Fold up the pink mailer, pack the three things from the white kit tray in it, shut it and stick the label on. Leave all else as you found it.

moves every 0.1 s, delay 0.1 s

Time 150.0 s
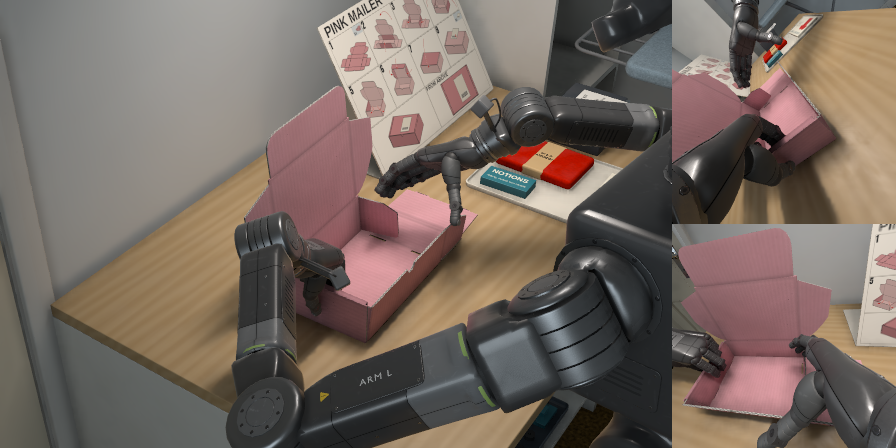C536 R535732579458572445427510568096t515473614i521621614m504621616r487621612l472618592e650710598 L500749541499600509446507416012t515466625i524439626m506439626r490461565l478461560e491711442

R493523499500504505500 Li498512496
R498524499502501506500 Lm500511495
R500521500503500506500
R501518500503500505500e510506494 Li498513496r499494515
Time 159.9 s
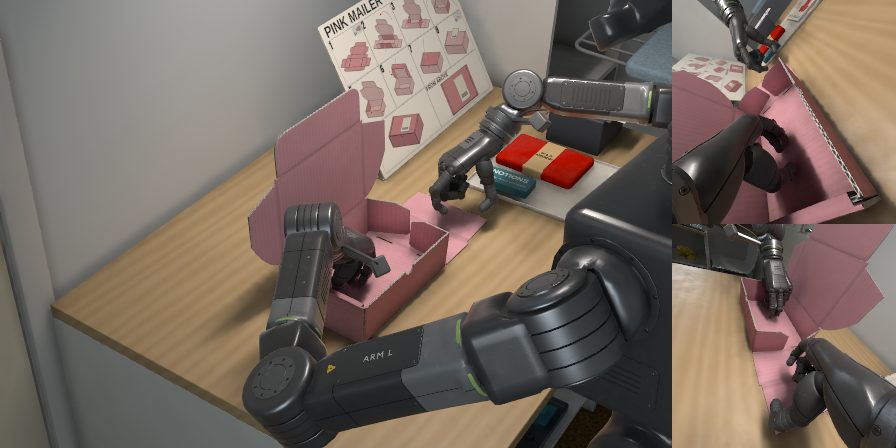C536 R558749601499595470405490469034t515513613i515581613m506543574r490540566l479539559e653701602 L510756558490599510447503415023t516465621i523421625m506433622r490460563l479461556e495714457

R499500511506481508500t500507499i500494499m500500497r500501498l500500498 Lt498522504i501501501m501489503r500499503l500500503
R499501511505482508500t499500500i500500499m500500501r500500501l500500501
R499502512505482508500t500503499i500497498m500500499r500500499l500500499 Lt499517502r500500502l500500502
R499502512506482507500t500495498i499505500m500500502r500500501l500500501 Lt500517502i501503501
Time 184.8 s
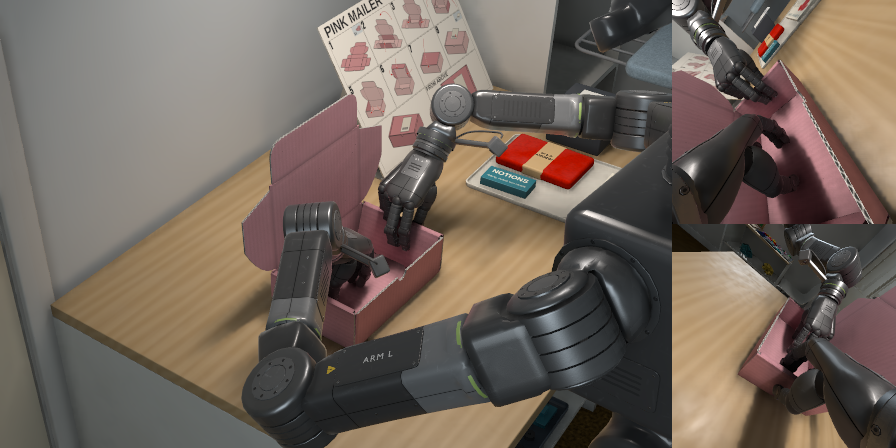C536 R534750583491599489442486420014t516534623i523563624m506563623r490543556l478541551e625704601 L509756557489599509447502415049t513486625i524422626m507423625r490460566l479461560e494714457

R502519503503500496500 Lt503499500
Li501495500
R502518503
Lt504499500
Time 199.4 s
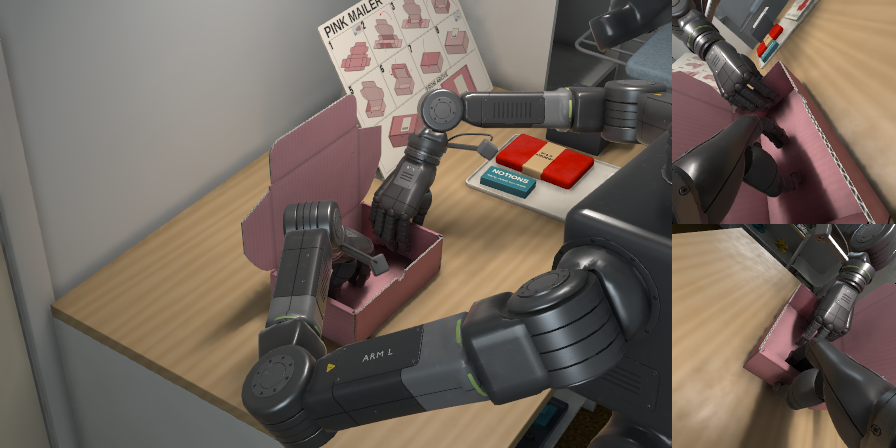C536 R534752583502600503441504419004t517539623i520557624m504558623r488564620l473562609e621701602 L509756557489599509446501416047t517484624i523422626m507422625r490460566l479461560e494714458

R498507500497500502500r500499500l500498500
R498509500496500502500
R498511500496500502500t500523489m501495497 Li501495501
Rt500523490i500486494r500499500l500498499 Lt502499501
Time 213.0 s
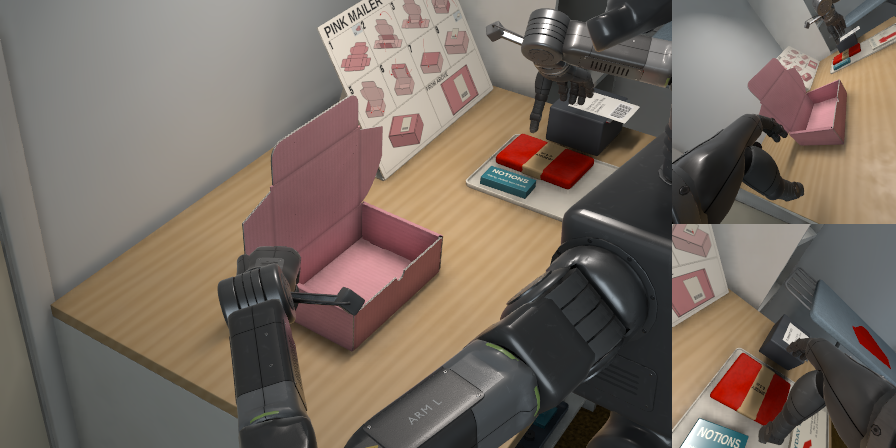C536 R601736652500600500558500581096t515481619i521612620m504614621r487614618l472611597e660691603 L489718502500594534498534406073t515498625i524410626m507409625r490460566l479461560e503679388

R503543500
R501535500500501500500
R500526500
R500515499
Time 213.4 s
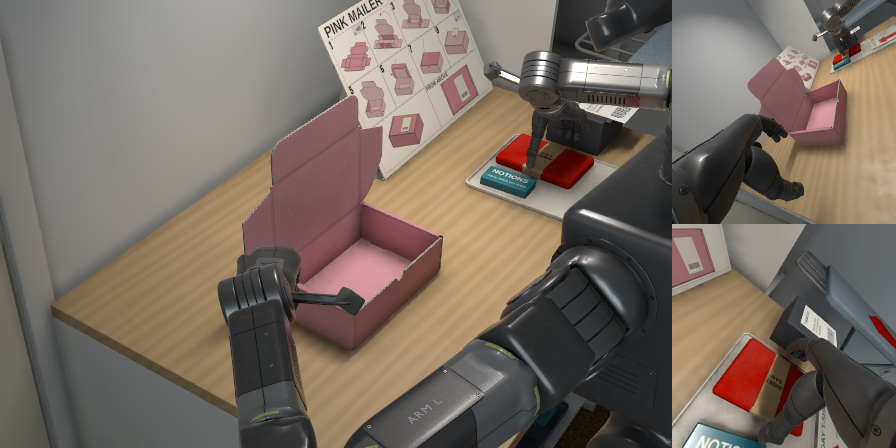C536 R602751653500600500559500581096t515481619i521612620m504613621r487613618l472611598e659694602 L489718503500594534498534406073t515498625i524410626m507409625r490460566l479461560e503679388

hold
hold
Rt500502502i500499501m500497502r500496502l500493505
Rt500504503i500497502m500495503r500494503l500491506
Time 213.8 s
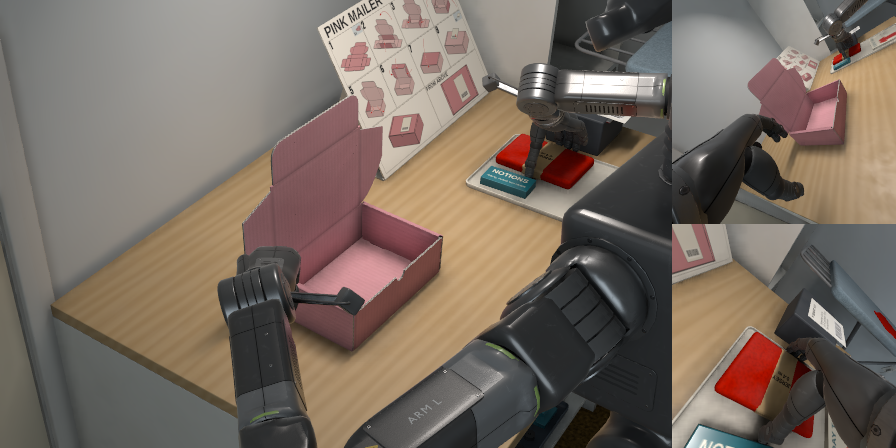C536 R602755652500600500560500580096t515481619i521612620m504613621r487613618l472611598e659696602 L489718503500594534498534406073t515498625i524410626m507409625r490460566l479461560e503679388

Rt500505503m500499500r500494503
Rt500506503i500496503r500494502l500496502
Rt500507502i500496502m500500499r500495501l500496502
Rt500506502i500495503r500498500l500498501
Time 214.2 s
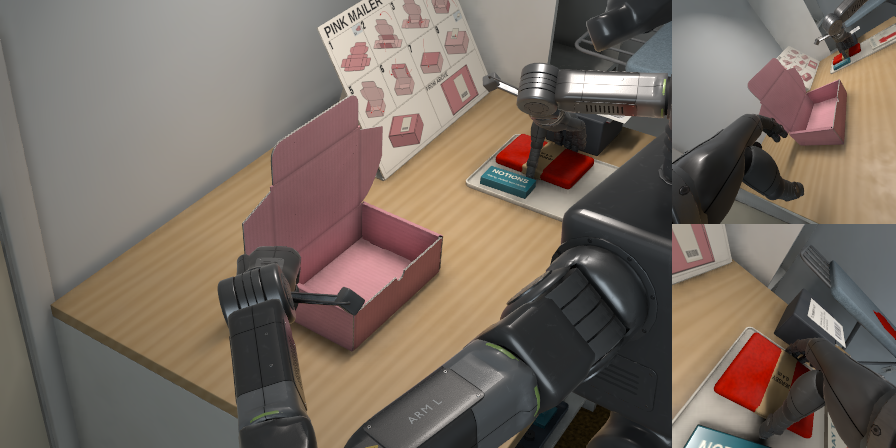C536 R602755653500600500560500580096t515485622i521609622m504613622r488607622l472602604e659696602 L489718503500594534498534406073t515498625i524410626m507409625r490460566l479461560e503679388

Rt500503501i500498500m500499500l500503499
Rt500507502i500497501m500497501
Rt500512503i500495502m500496501r500498501
Rt500513503i500494502r500497501
Rt499511503
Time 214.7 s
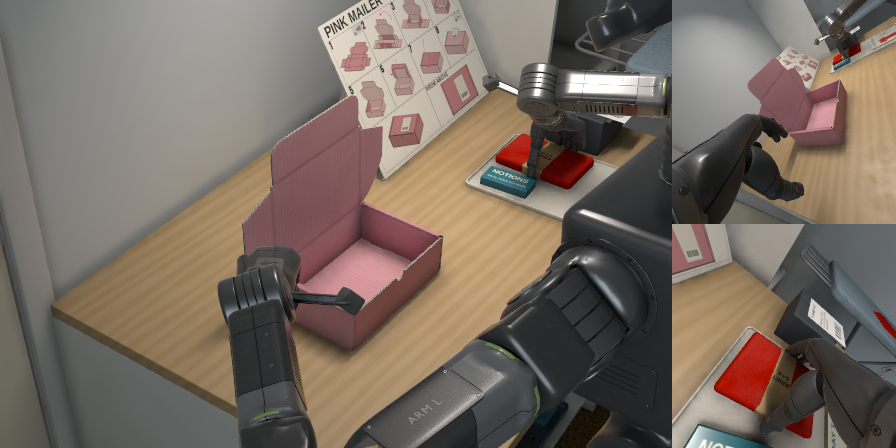C536 R602755653500600500560500580096t515489623i521609623m504612622r487607621l473602604e659696602 L489718502500594534498534406073t515498625i524410626m507409625r490460566l479461560e503679388

Ri500492503
R500499500
R500495500
R500488500
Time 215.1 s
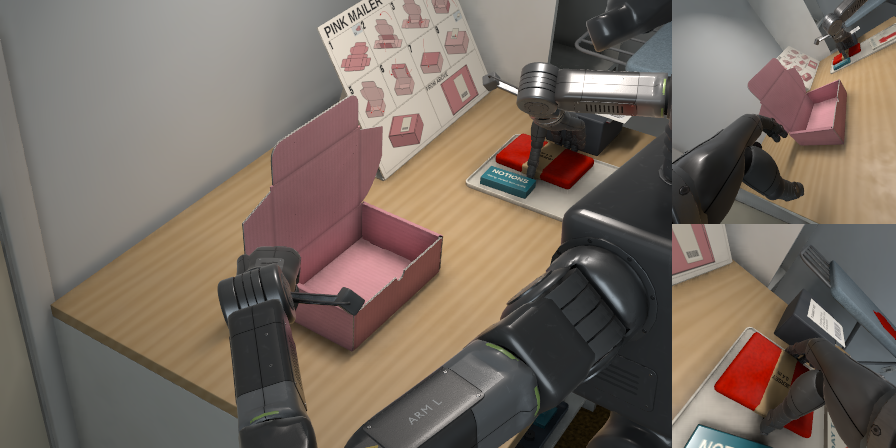C536 R602755653500600500560500580096t515488623i521609623m504610622r487606621l473602604e659696602 L489718502500594534498534406073t515498625i524410626m507409625r490460566l479461560e503679388

R500478500
R500470500
R500463499
R500461499
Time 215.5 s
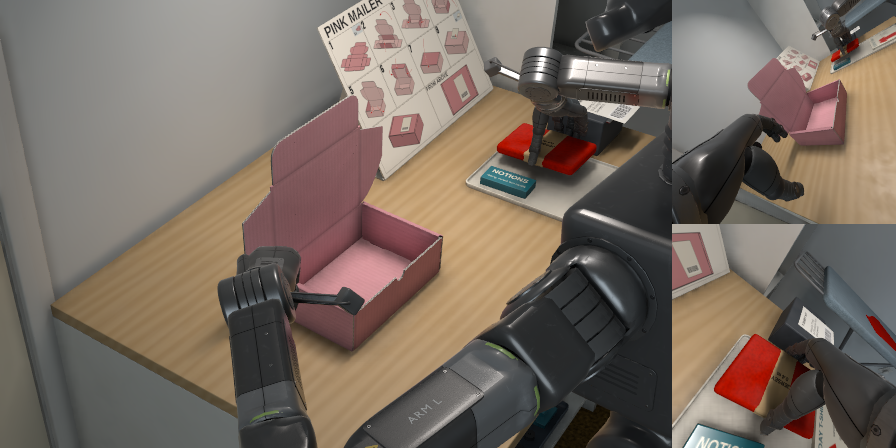C536 R601746653500600500560500580096t515488623i521608623m504609623r487606622l473602604e659694603 L489718503500594534498534406073t515498625i524410626m507409625r490460566l479461560e503679388

R501473500
R500488500
hold
Rt500511503i499493502r501497501
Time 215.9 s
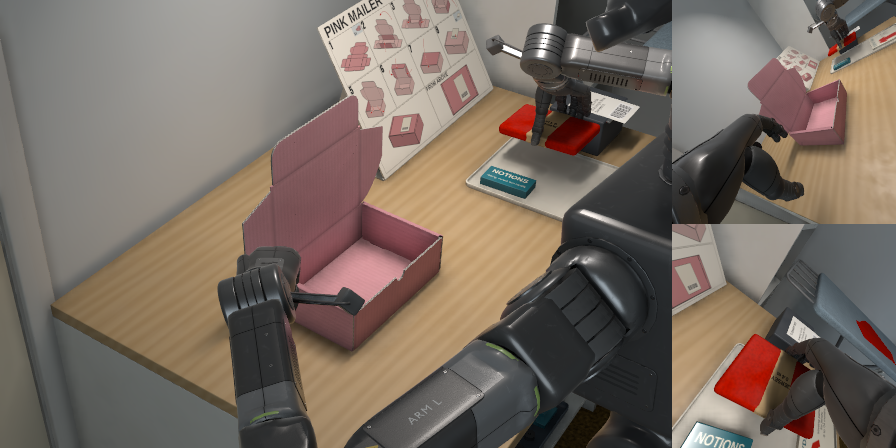C536 R601738653500600500560500580096t515488623i521608623m504609623r487606622l473602604e660691603 L489718502500594534498534406073t515498625i524410626m507409625r490460566l479461560e503679388

hold
R492497491500496500500
R478494475500488500500e498498501
R465491463500482500500
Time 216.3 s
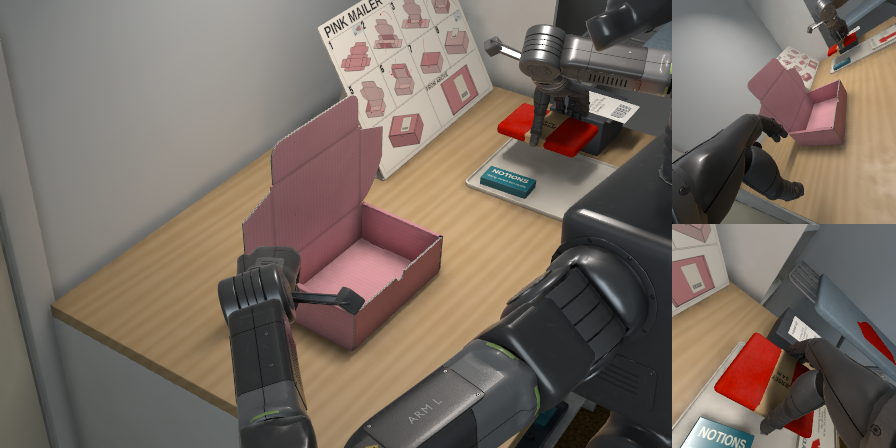C536 R599737650500600499557500582096t515488623i521608623m504609623r488607622l473602604e660691603 L489718503500594534498534406073t515498625i524410626m507409625r490460566l479461560e503679388

R461489458500479500500
R460490457500479500500
R461490458500479501500
R460490459500480501500
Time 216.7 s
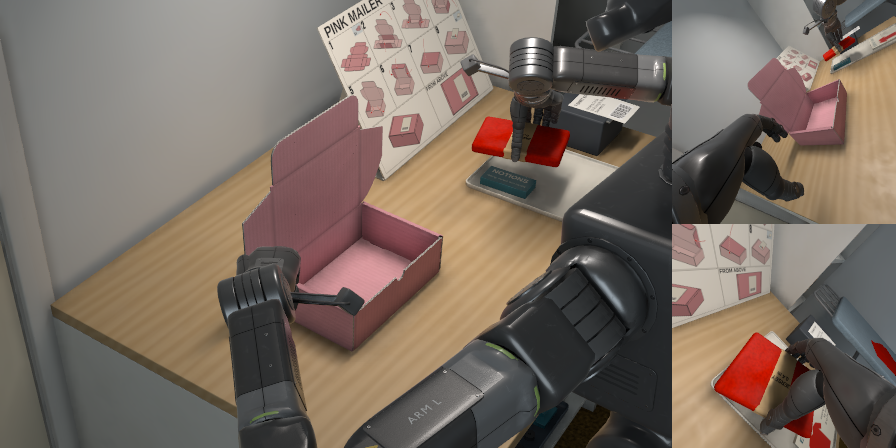C536 R584734634501600500532500595096t515488623i521608623m504609623r488607622l473602604e656692604 L489718502500594534498534406073t515498625i524410626m507409625r490460566l479461560e503679388

R461490458500480500500e476504504
R461490458500479500500e473503504
R461490458500479500500e471503503
R461493458499479500500e468506501
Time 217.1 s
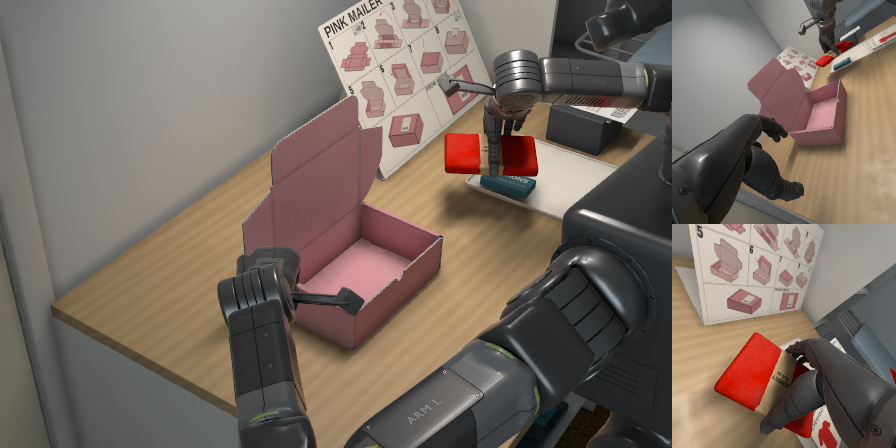C536 R569730617500600501503499600096t515488623i521608623m504609623r488607622l473602604e646694605 L489718502500594534498534406073t515498625i524410626m507409625r490460566l479461560e503679388

R461497458499480500500e467507500
R461501458499480500500e466508498
R461502458500479501500e465507496
R461502458500479501500e465507495
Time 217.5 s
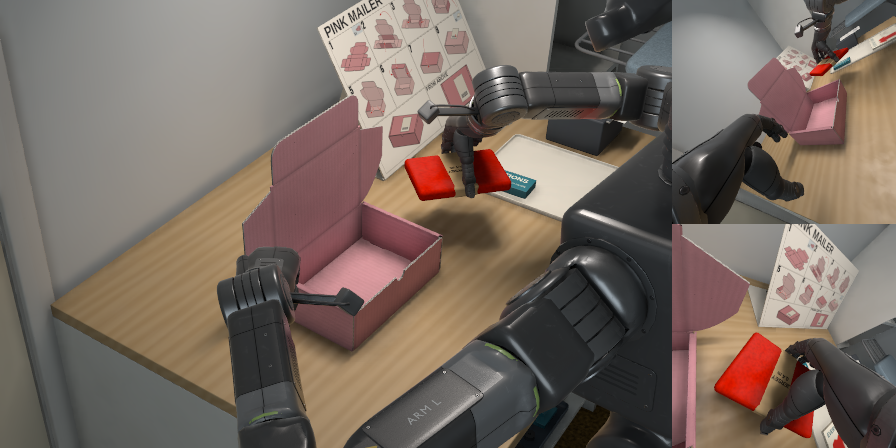C536 R553730600501600500476500597096t515488623i521608623m504609623r488607622l473602604e633696605 L489718502500594534498534406073t515498625i524410626m507409625r490460566l479461560e503679388

R462503458500480500500t499509502r500496501e464506493
R461502458500480500500e463505492
R461502458500479501500e464504490
R461503458500479501500e465504489
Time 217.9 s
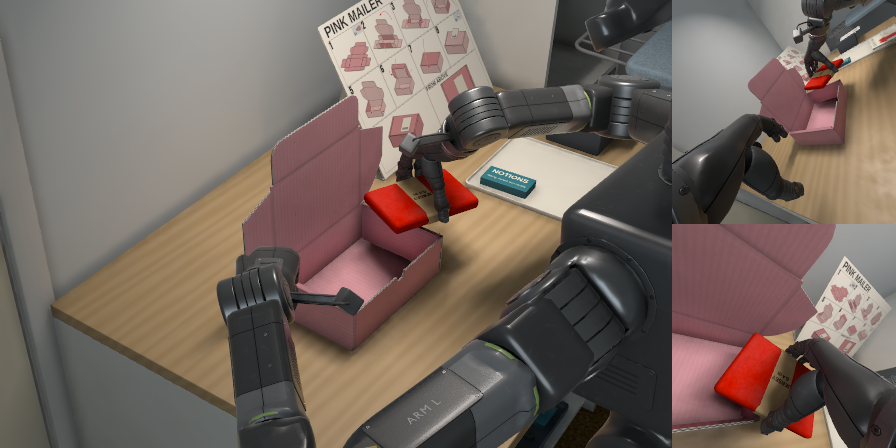C536 R536731581501600500446500584096t514488623i521608623m504609623r487606622l473602604e615699601 L489718502500594534498534406073t515498625i524410626m507409625r490460566l479461560e503679388

R461502458499479501500e465502487
R462502458499480500500e465501486
R462502458500480500500e465501484
R470502466500484501500e473501486
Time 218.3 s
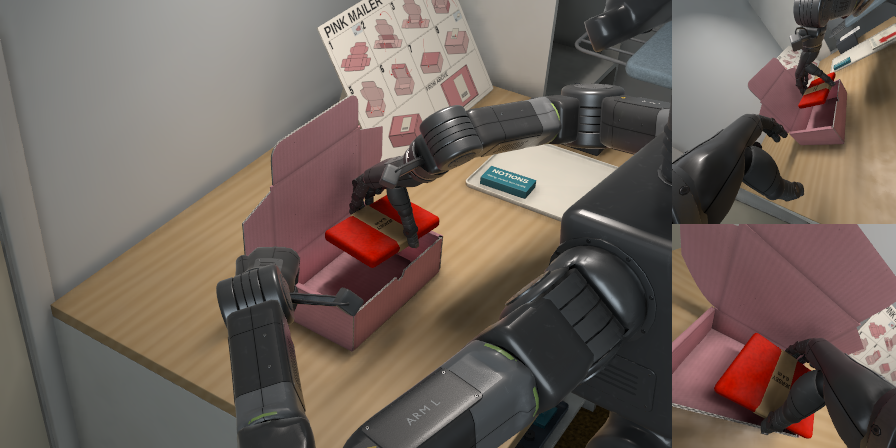C536 R522733566501600500427501568096t514488623i521608623m504609623r487606622l473602604e604700597 L489718502500594534498534406073t515498625i524410626m507409625r490460566l479461560e503679388

R484500482500491501500
hold
hold
hold
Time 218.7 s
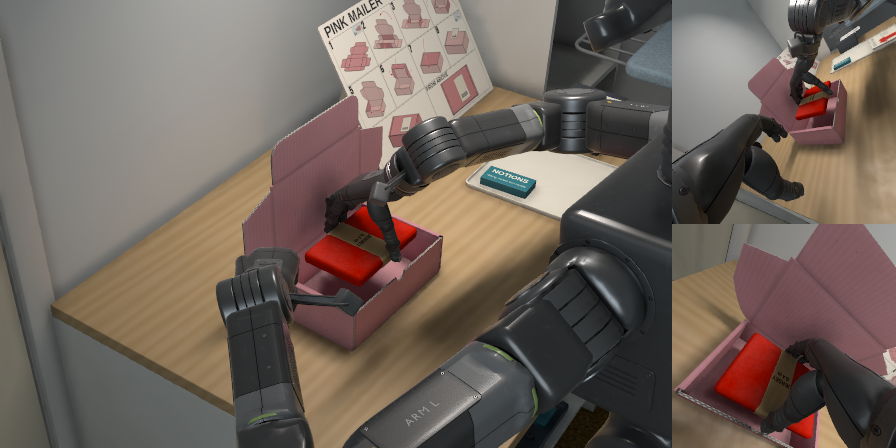C536 R516733559501600500419500559096t514488623i521608623m504609623r487606622l473602604e597700593 L489718502500594534498534406073t515498625i524410626m507409625r490460566l479461560e503679388

hold
hold
R502498500
R502498501
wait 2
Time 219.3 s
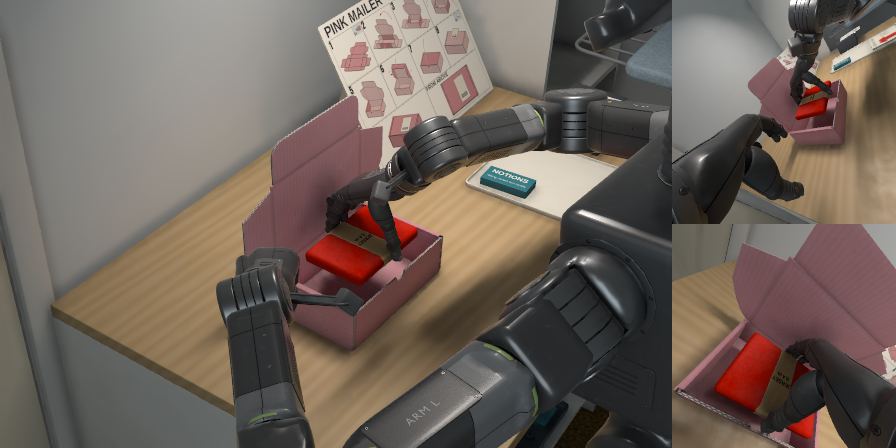C536 R516733559500600500420500560096t514488623i521608623m504609623r487606622l473602604e597700593 L489718502500594534498534406073t515498625i524410626m507409625r490460566l479461560e503679388

Rt501509503i500494502r500496501
hold
R501500500
R498507503
R495517505
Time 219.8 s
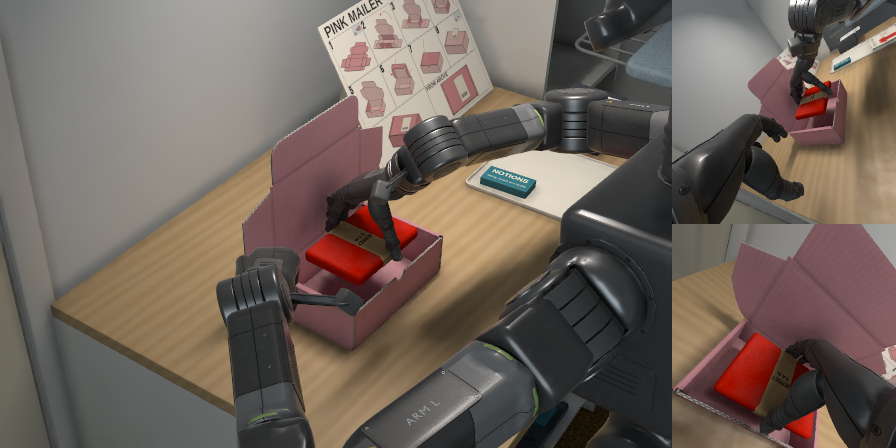C536 R516733560500600500420500560096t515488623i521608623m504609623r487606622l473602604e597700593 L489718502500594534498534406073t515498625i524410626m507409625r490460566l479461560e503679388

R496526504
R499532502
R501534500
R502533500t498510502
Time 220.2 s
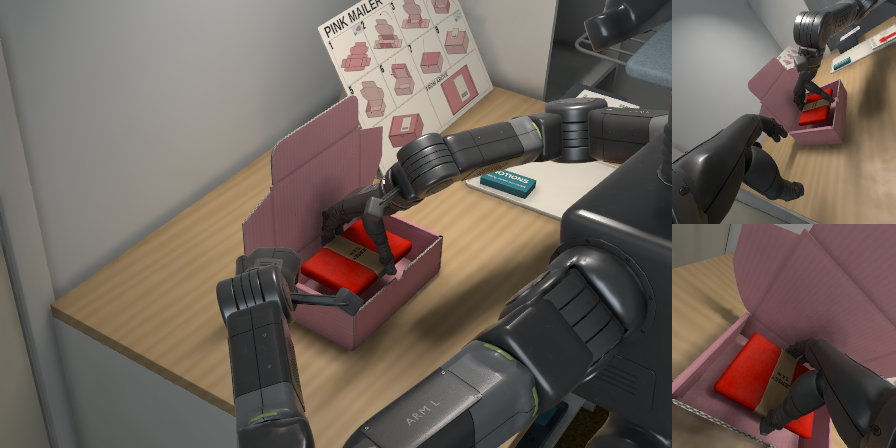C536 R514743561500600500420500559096t515488623i521608623m504609623r487606622l473602604e598704592 L489718502500594534498534406073t515498625i524410626m507409625r490460566l479461560e503679388

R501527500e504510497
R501519500t499507502i500496502r500497501
R501510501t500502501i500499501r500499500l500501500
Rt501499500i500500499m500501500r500501500
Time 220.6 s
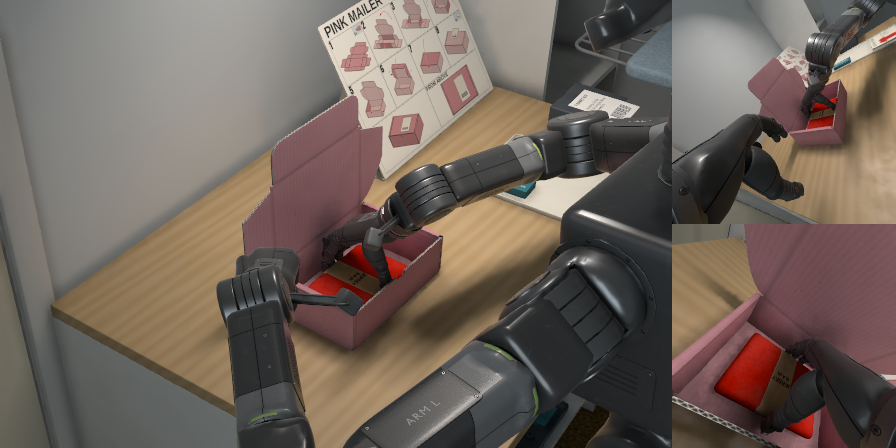C536 R514754561500600500420500560096t514488623i521608623m504609623r487606622l473602604e600709591 L489718502500594534498534406073t515498625i524410626m507409625r490460566l479461560e503679388

Rt501499500i500501499m500502499r500502499
Rm500501500
Rm500499500l500501500
R501497500m500497501
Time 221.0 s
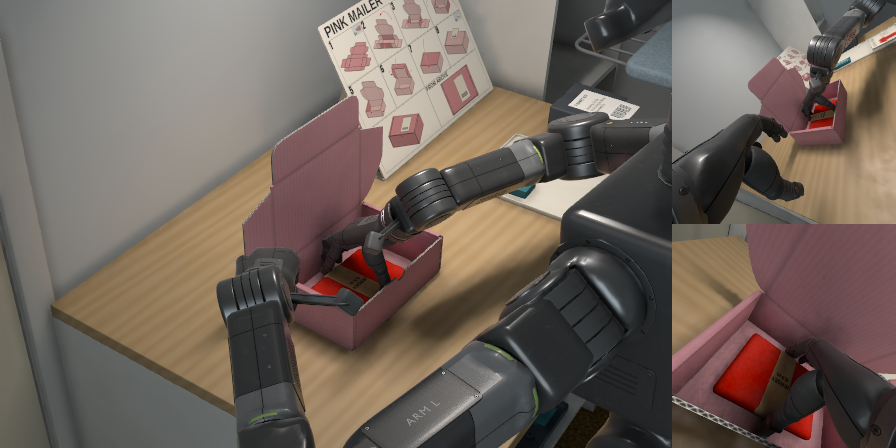C536 R514755561500600500420500560096t515485622i521608623m504611622r487608621l472603603e601710590 L489718502500594534498534406073t515498625i524410626m507409625r490460566l479461560e503679388

R501487500i500502498m500497501
R501475500i500503497m500498501
R501464500i500504498
R502460500t500498498i500502498m500502500r500503498l500504497
